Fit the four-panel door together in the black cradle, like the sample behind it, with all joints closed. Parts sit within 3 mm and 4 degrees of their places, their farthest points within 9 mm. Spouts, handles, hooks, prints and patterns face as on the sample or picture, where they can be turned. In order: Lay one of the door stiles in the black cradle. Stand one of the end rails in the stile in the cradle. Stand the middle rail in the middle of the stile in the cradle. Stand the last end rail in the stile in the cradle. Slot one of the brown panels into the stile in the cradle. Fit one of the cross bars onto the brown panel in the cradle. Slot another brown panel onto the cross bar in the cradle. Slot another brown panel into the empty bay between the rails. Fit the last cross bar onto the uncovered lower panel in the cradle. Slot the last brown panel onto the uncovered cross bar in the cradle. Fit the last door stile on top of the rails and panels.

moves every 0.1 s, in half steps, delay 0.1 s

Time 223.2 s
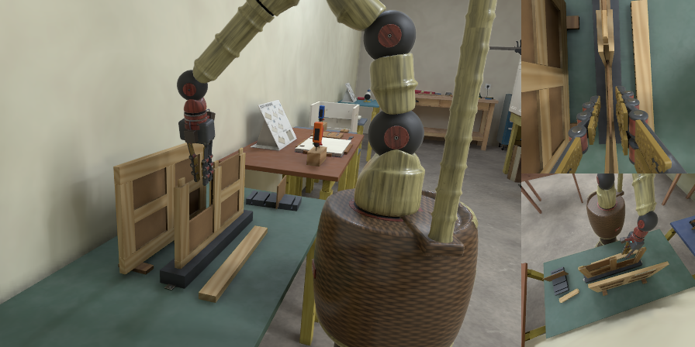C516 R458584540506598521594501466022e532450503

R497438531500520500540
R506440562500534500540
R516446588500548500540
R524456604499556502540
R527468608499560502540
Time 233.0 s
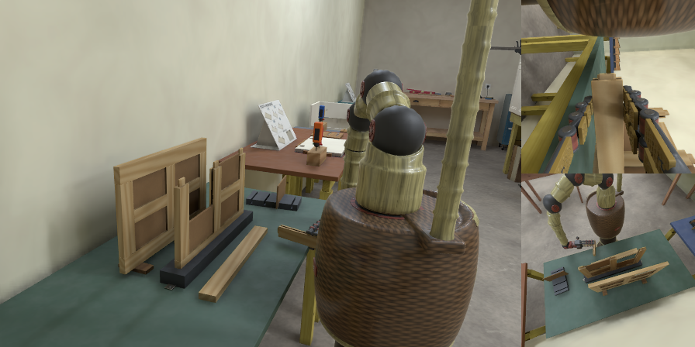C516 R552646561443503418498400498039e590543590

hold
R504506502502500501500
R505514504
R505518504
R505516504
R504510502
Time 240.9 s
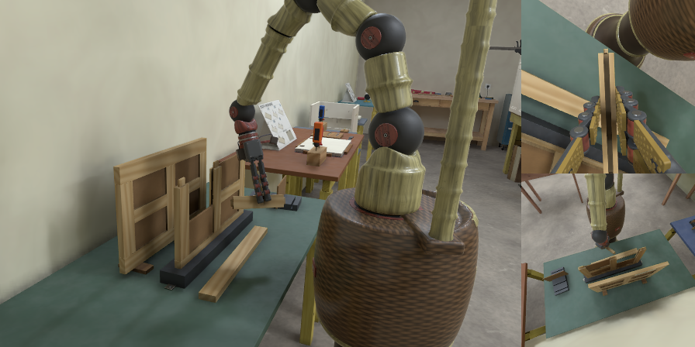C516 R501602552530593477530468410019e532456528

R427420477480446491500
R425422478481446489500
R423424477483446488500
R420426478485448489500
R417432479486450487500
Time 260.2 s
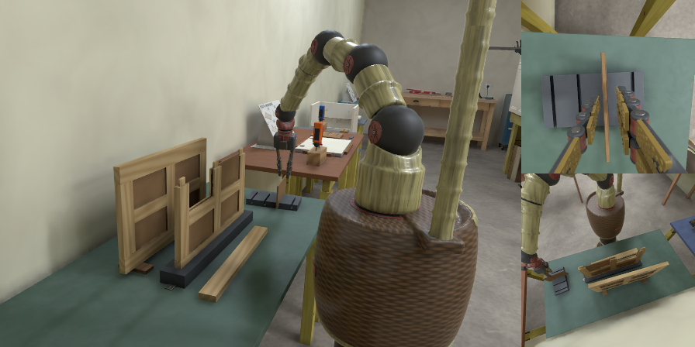C516 R531619675505598520597500475024e554490580

R501498498
hold
hold
R502496496
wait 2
R497514497
R493532497
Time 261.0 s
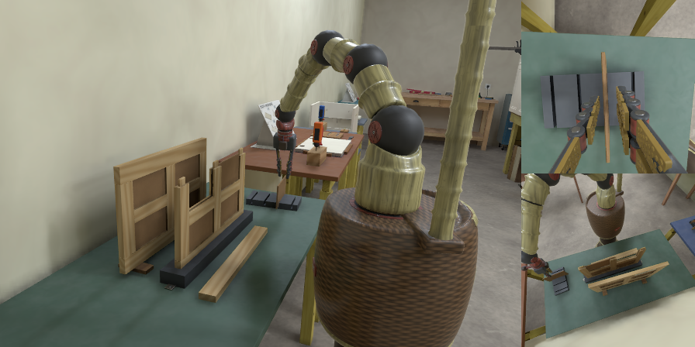C516 R531620675505598520597500475024e554490580

R493540495
R497530501
R502522501
R504518502
R503510499
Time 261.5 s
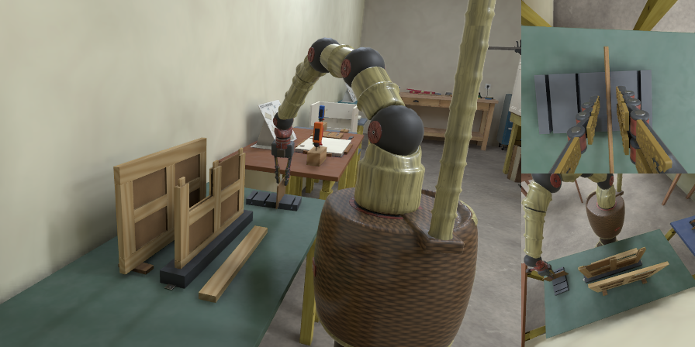C516 R530629675505598520597500475024e553496583

R503502499
hold
R501494498500500500476
R502496496
hold
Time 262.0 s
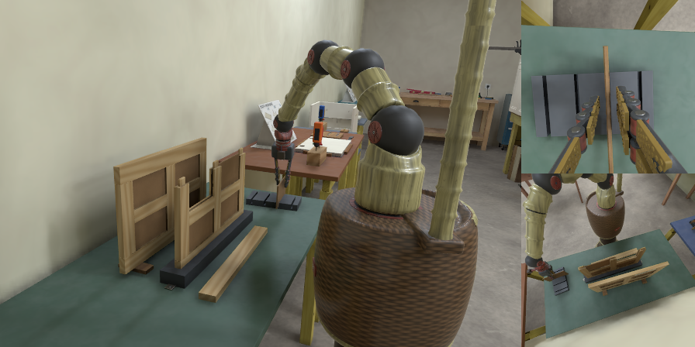C516 R530630675505598520597500475024e553497583

hold
hold
hold
hold
hold
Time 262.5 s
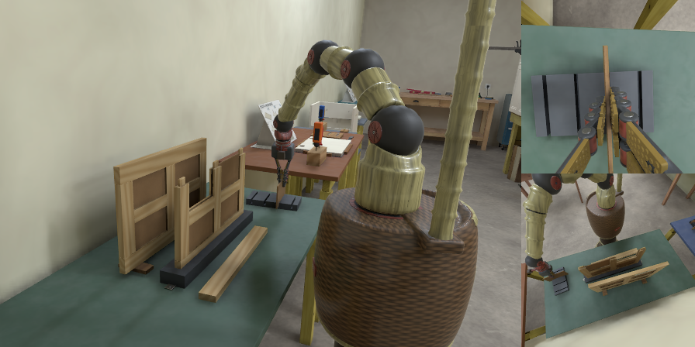C516 R530630675505598520597500475006e553497583

hold
hold
hold
hold
hold
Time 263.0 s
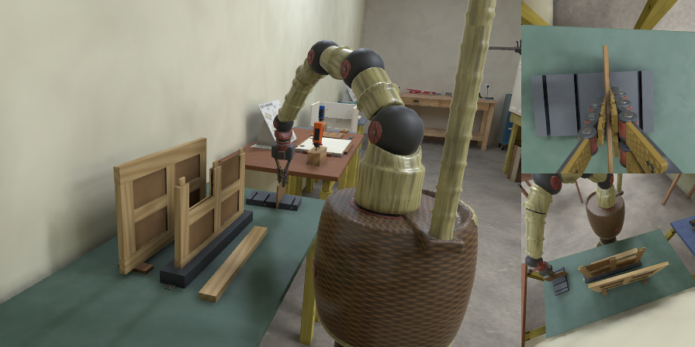C516 R530630675505598520597500475005e553497583

hold
R503494497
hold
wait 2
R501474498
R500450496
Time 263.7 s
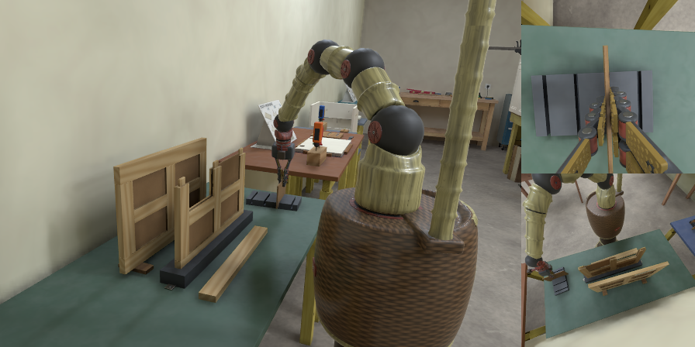C516 R530629675505598520597500475005e553496582

R497432488
R492432474
R480428456
R470422439497500497500
R465418426497500492500
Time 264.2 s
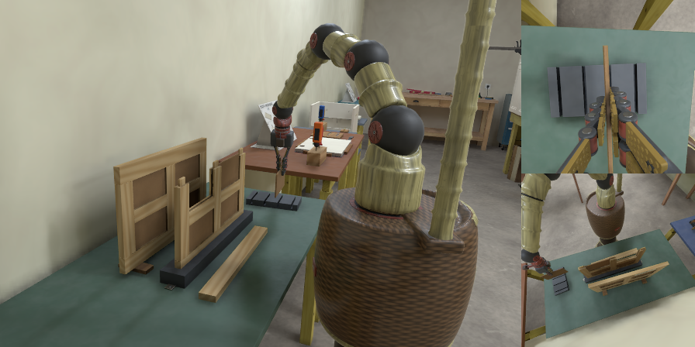C516 R526612667506598520597500475005e552481573

R462420422496500489500
R461426420497502488500
R460432417495502487500
R456434415495502487500
R455436414495502487500
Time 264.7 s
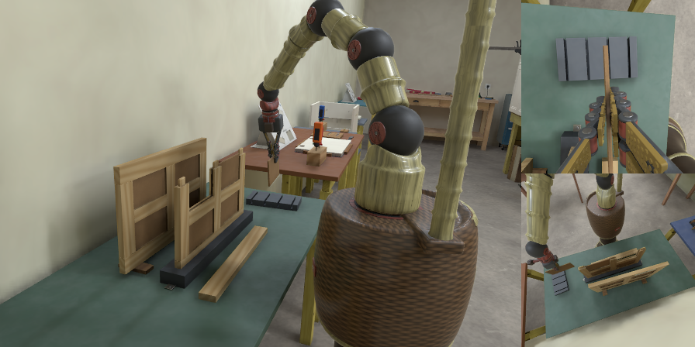C516 R515594646516597518596489474005e546466558

R454438412495502487500
R454442412493502486500
R452444411494504484500
R450446410494504484500
R448448409496504485500
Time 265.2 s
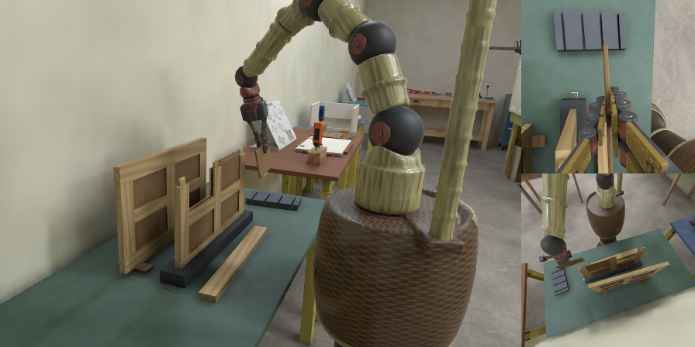C516 R503580624529595514593476473005e539458544

R448452409495504487500
R446454409493502486500
R444456408494502484500
R442458409494504484500
R440462408494504484500
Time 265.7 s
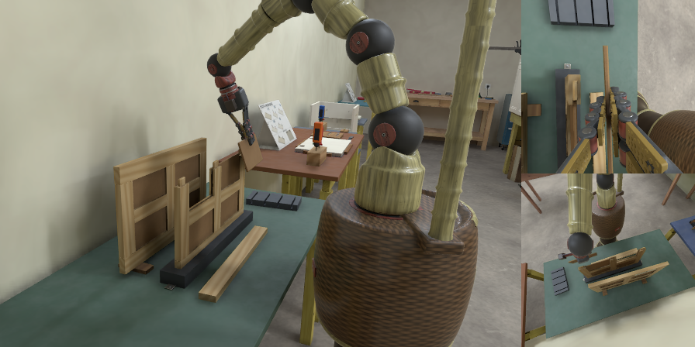C516 R489569600541591510589463472005e531456534

R437464409493504486500
R437466409493504486500
R437468409493504486500
R436470408495502487500
R432474411495502487500
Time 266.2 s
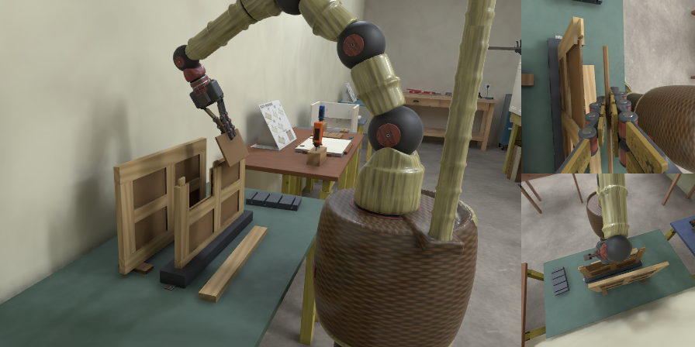C516 R472561577552585505582451472005e520459526

R429478412495504487500
R427484413495504487500
R424488414494502489500
R424492419494502489500
R426496424495502491500
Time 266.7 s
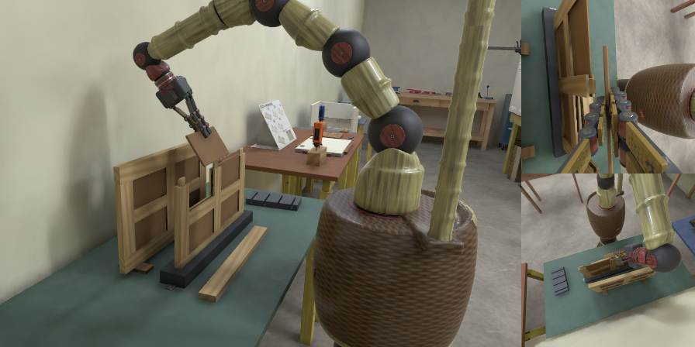C516 R453557556561579501576441472005e504469519

R438502438496502494500
R451504452
R475502472
hold
hold
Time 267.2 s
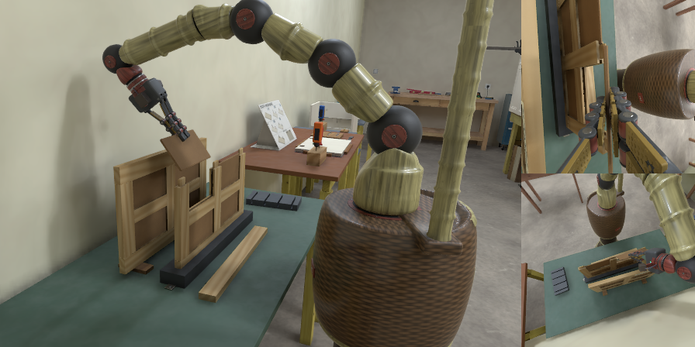C516 R442558545564577499574438473005e496477516

hold
hold
hold
R501500498
hold
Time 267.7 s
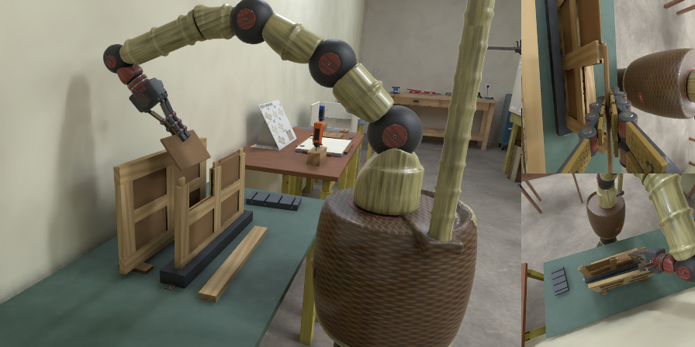C516 R442558545564577499574439473005e496478516

hold
hold
R508508497
R512520497
R513524495
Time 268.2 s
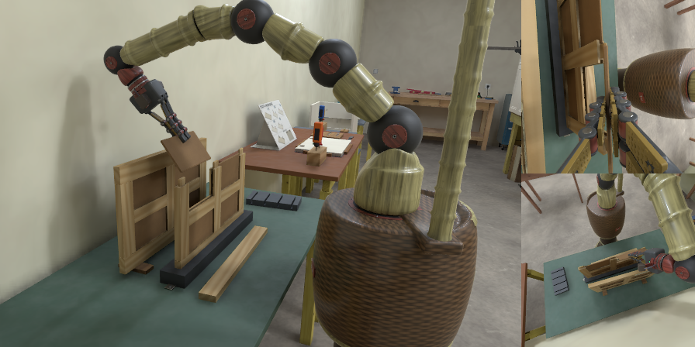C516 R443561545564577499574439473005e496478516

R510518491500498500500
R506510487
R502502486
hold
hold
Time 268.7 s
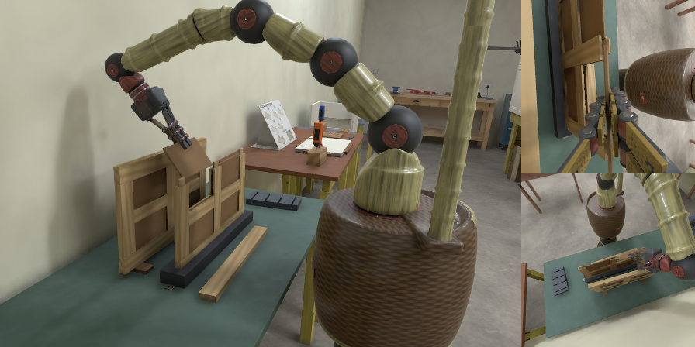C516 R444564543564577500574438474005e496477515

hold
hold
hold
R503494497
hold
R505494498
